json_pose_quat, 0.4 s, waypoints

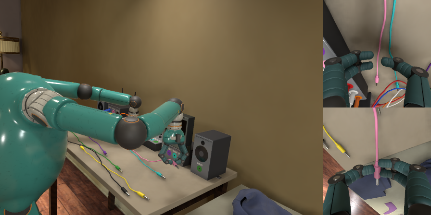R 421 -459 123, -1 -13 -99, 95 -32 3, 5, tips 0 -12 128, 12 9 130, -12 11 130. L 554 44 41, 2 14 -99, -98 22 2, 13, tips 0 16 129, 12 -15 131, -12 -15 130. Base. Camera -238 -1085 554, 66 72 -22, 75 -65 9
{"right": {"position": [0.421, -0.459, 0.123], "rotation": [0.050, 0.811, 0.581, -0.044], "gripper": 0.005, "thumb": [0.000, -0.012, 0.128], "index": [0.012, 0.009, 0.130], "middle": [-0.012, 0.011, 0.130]}, "left": {"position": [0.554, 0.044, 0.041], "rotation": [0.051, -0.624, 0.778, 0.050], "gripper": 0.013, "thumb": [0.000, 0.016, 0.129], "index": [0.012, -0.015, 0.131], "middle": [-0.012, -0.015, 0.130]}, "base": [0.000, 0.000, 0.000]}

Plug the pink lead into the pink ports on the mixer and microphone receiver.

{"right": {"position": [0.407, -0.542, 0.131], "rotation": [0.042, 0.820, 0.568, -0.054], "gripper": 0.000, "thumb": [0.000, 0.004, 0.118], "index": [0.012, -0.004, 0.122], "middle": [-0.012, -0.003, 0.122]}, "left": {"position": [0.554, 0.044, 0.042], "gripper": 0.014, "index": [0.012, -0.015, 0.130]}}
